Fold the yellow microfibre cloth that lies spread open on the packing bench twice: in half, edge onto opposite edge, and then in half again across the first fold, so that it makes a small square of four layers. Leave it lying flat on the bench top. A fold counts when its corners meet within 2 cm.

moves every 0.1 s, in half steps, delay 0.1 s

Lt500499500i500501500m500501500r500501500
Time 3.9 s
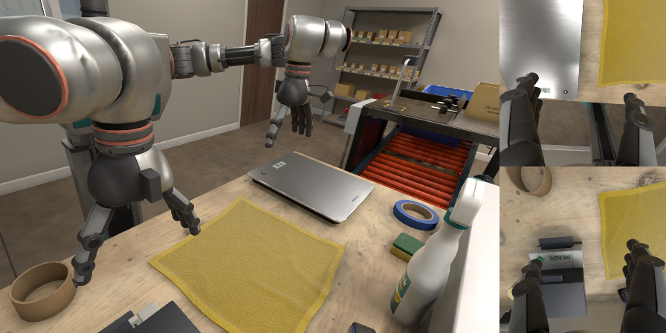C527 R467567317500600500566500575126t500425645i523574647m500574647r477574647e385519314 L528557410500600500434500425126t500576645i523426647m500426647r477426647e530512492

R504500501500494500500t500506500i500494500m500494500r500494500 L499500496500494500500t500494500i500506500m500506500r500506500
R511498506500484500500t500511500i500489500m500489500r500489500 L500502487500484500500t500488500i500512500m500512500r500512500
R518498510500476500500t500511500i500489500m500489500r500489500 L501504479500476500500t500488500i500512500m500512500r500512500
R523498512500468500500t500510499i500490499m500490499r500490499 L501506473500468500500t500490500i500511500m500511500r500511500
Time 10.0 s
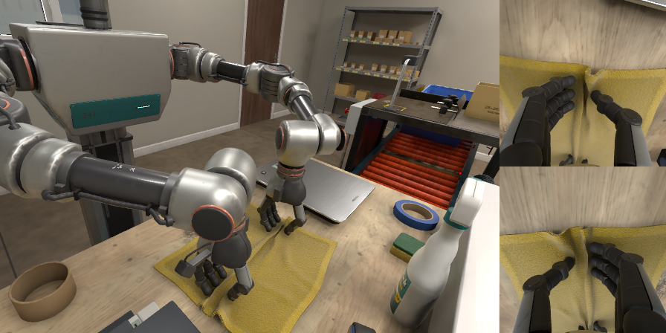C527 R496605331500600500418500557023t500479645i523519646m500519647r477519647e413539331 L527605377500600500582500443022t500521645i523481647m500481647r477481647e523533459

Rt500506500i500495500m500495500r500495500 Lt500494500i500505500m500505500r500505500
Rt500506500i500495500m500495500r500495500 Lt500494500i500505500m500505500r500505500
Rt500506500i500495500m500495500r500495500 Lt500494499i500505500m500505500r500505500
Rt500503499i500498500m500498500r500498500 Li500505500m500506500r500505500
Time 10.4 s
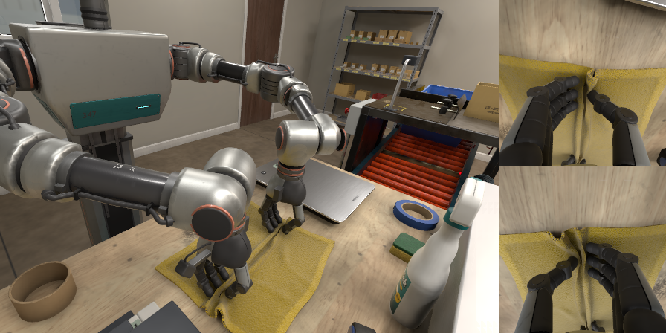C527 R496605331500600500418500557012t500484645i523513646m500514647r477514647e413539331 L527605377500600500582500443013t500516646i523486647m500485647r477486647e523533459

Rt500514494i500494498m500493498r500493498 Lt500486494i500506497m500508497r500507497
Rt500524487i500488495m500487495r500488495 Lt500476488i500512495m500514494r500512495
Rt500526486i500487494m500486494r500487494 Lt500473486i500513494m500516493r500513494
Rt500520490i500491497r500491496 Lt500480490i500508497m500514495r500510496
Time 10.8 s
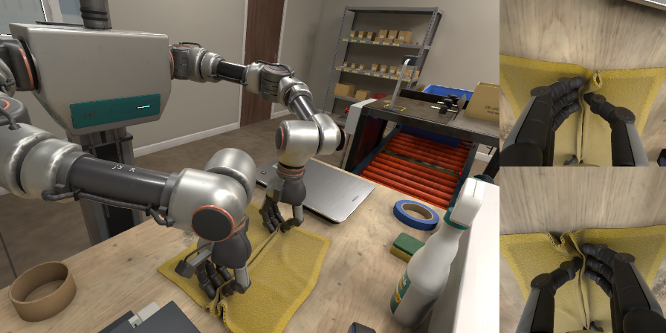C527 R496605331500600500418500557003t500492643i523507644m500512647r477507645e413539331 L527605377500600500582500443004t500509643i523494644m500486647r477491645e523533459

Rt500515492i500495498m500487495r500494498 Lt500483491m500514495
Rt500513494i500498500m500488496r500496499 Lt500485492i500502499m500513495r500507497
Rt500511495r500497499 Lt500487494i500501500m500512496r500506498
Rt500509496i500499500m500490497r500498499 Lt500488494m500511496
Rt500508497i500499500r500498500 Lt500489495i500500501r500505498
Rt500506497i500501500m500491497r500499500 Lt500490495m500510496
Rt500505498i500501501m500492498 Lt500491496i500499500m500510497r500505498
Rt500503499i500502501m500493498r500501500 Lt500492496i500499500m500509497r500504498
Rt500502499i500502501
Rt500501500m500494499 Lt500493497r500504499
Ri500502501r500501501
Rt500501500m500495499 Lt500492496
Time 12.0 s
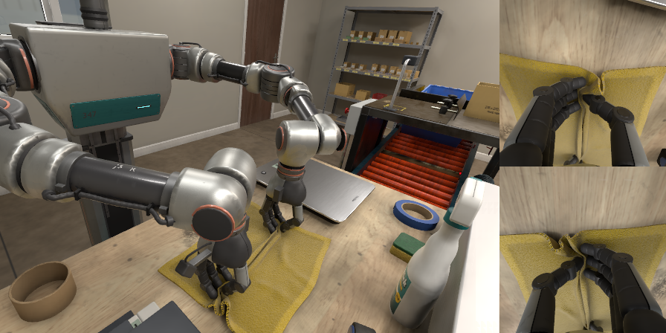C527 R496605331500600500418500557003t500492644i523507646m500513648r477508646e413539331 L527605377500600500582500443005t500509643i523495644m500486647r477491646e523533458

Rt500501500
Rt500501500
Rt500500501 Lt500492497
Ri500501500r500501500
hold
Lt500493497
Ri500501501 Li500499500m500508497
R501496498m500496499 L502494501i500499501r500503499
R501480498 L503478499t500494498m500508498
R501456496 L503454497i500499501
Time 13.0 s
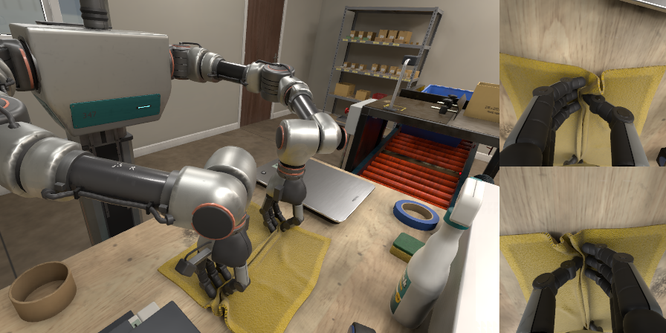C527 R496604331500600500418500557004t500491645i523509647m500512648r477509646e413538331 L527604377500600500582500443005t500509644i523495644m500485647r477490646e523533459

R501434496 L503432497
R503420499500504500500i500499500 L508416496500502500500
R506410496500506500500 L513410492500504500500t500495498i500499500
R509412493500506500500r500499501 L517414487500506500500t500496498m500507497r500502499
